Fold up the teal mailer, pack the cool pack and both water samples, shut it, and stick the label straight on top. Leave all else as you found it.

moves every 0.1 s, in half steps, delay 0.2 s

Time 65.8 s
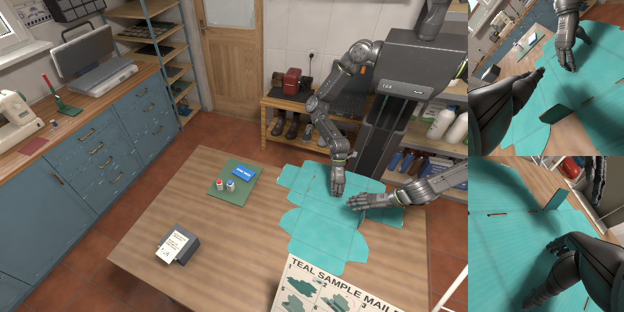C545 R599738424500600506492506400080t513490603i518589604m504589606r489590602l476588586e590689519 L614718382501600499591499459025t547413563i523379581m504371585r485379581l467397572e699651393

L499498502500502500500l500499498
L500500500
Rm500506500
Lt502501501i499502502m500500501l500498497
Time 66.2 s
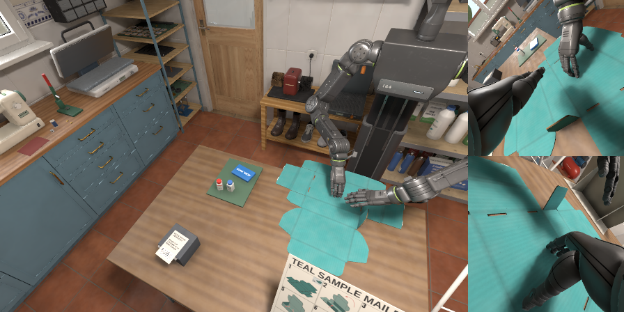C545 R599739424500600506492506400080t513490603i518589604m504589605r489590602l476588586e590689519 L612716383500600500591500457025t547413563i523379581m504371585r485379581l466396571e699649393

Lt515516509i498508509m500505506r500501502
Lt518540525i497515515m500515513r501507508l501501501
Lt500563536i496522517m500528517r503520516l504506507
Rm499506500 Lt464576533i497522514m500530513r504525516l508512511
Lt454561518i498515508m499521507r503516510l508512510
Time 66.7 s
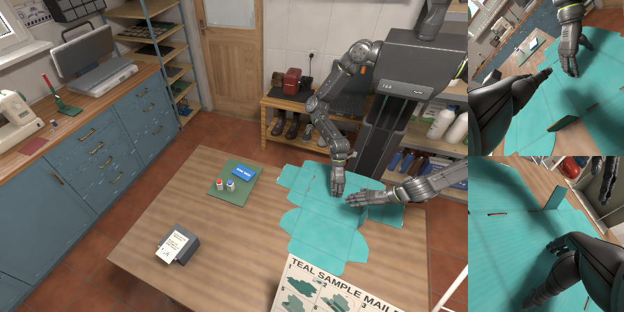C545 R599739424500600506492506400080t513490603i518589604m504589605r489590602l476588586e590689519 L612716383500600500590500457033t560427572i521387589m504377592r486380584l467397572e698649393

Lt463533504i499509504m499512502r501513506
Lt484517498
Rm500507500 Lt494508498i500502501m500503500
Lt496505499
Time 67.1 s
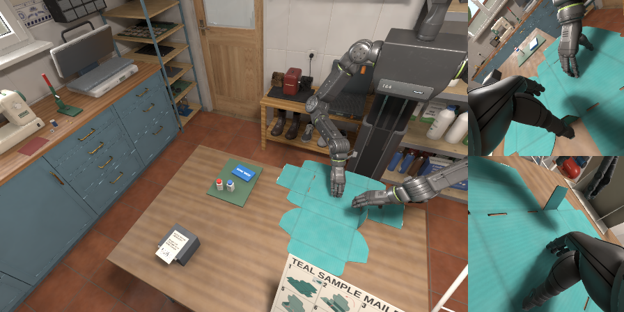C545 R599739424500600506493506400080t513490603i518589604m503589605r489590602l476588586e590689519 L612716383500600500590500457080t522503605i518409603m503408605r489404600l475410584e698649393

Lt496502499l501500500
Lt497500500
L500502497t498490501i500506501m500506500r500506500l500504503
L496506495500502500500t499486501i500511501m500512500r500512500l500508505
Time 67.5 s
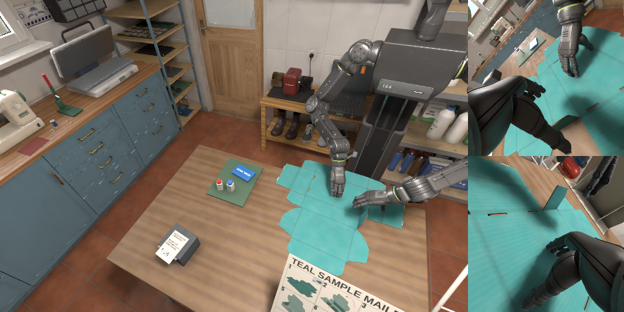C545 R599739424500600506493506400080t513490603i518589604m503589605r489590602l476588586e590689519 L612716383500600500590500457080t514511603i518410604m503410605r489409602l476412585e698649393

L493508492500504500500i500512500m500513500r500511500l500508504
Rm499507501 L492510491500506500500t500489500i500512500m500512500r500511500l501508503
L492510491t500494500i500505500m500505500r500510500l500505502
L493510490500506500500t500495500i500505500m500505500r500504500l500505501
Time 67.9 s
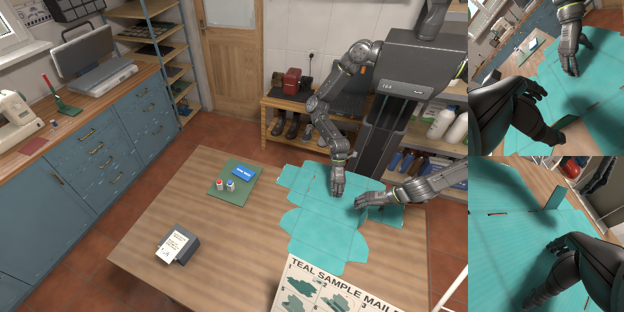C545 R599739424500600506492506400080t513490603i518589604m503589605r489590602l476588586e590689519 L612716382500600500590500456064t513498604i518422605m503421605r489420603l476420590e698650394

L493510490t500495500m500501500r500504500
L490510490500506500500t501488499i500507500m500503500l500502500
L491512488t500498500i500502500m500501500l499499499
Rm500508499 L492512491500504500500t500503500m500502500l499497499
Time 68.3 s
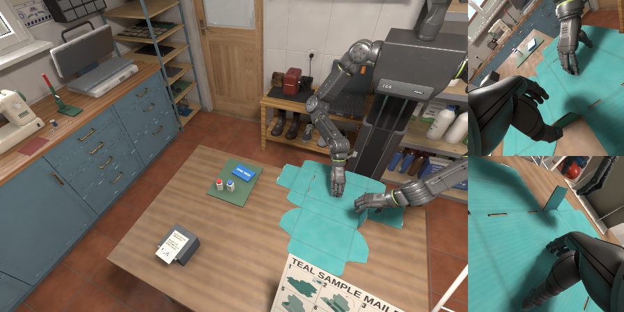C545 R599738424500600506493506400080t513490603i518589604m503589606r489590602l476588586e590689519 L611718381500600500589500454050t513491604i518429605m503428605r489428603l478429593e694651395

L493514492500504500500t499498500i500504500m500505500r500505500l499499498
L494516495t500490500i500510500m500510500r500510500l499504498
L494520498t500489500i500512500m500512500r500512500l500506499
L494522498t500491500i500507500m500512500l500509499
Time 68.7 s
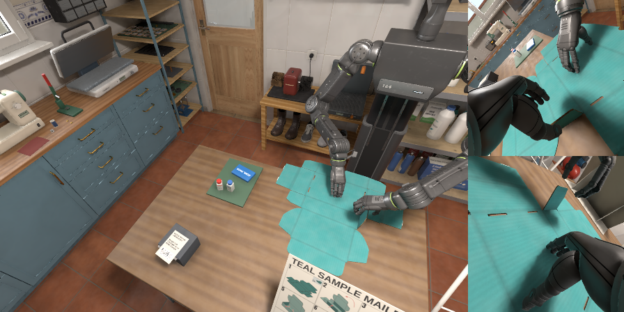C545 R599739424500600506493506400080t513490603i518589604m503589605r489590602l476588586e590689519 L610719379500600500587500452044t513488604i518432605m503431605r489431603l477430593e691652397

L496522499t500498500i500505500m500505500r500506499l500505500
L496524499t500498500i500503500m500504500l500505500
L497524500t501494498i500504499m500501499l500504500
L496526502t501493498i500504499m500502499r500501500
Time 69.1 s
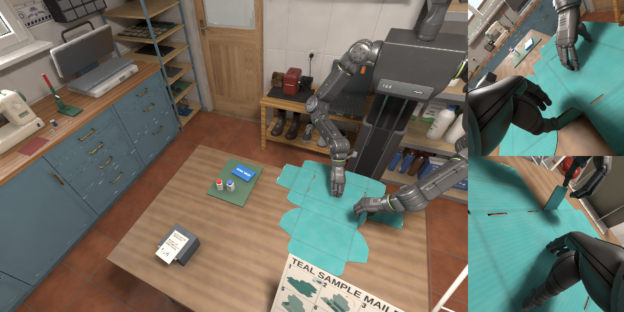C545 R599739425500600506492506400080t513490603i518589604m504590605r489590602l476588586e590689519 L609722379500600500587500451021t513477604i518443605m503444605r489443602l477440592e688654399

L497520500t501493498i500504499m500502499
Lt500494499
L498506499t500495499i500503499m500502500
Lt500495499i500503499m500502500
